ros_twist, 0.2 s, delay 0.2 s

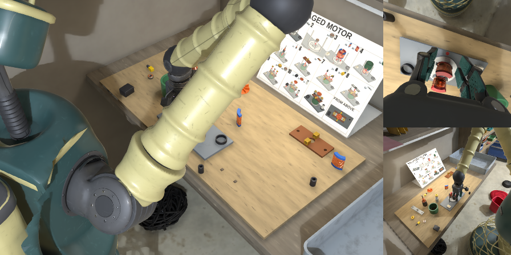R 521 -119 86, -1 0 -100, 41 91 0, 52. Base. Camera -371 -651 1068, 62 35 -70, 46 -89 -3

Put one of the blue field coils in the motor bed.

twist: {linear: {x: 0.009, y: -0.008, z: 0.189}, angular: {x: 0.00, y: 0.00, z: 0.00}}
gripper: {position: 0.052}
cmd_vel: {linear: {x: 0.000, y: 0.000}, angular: {z: 0.00}}
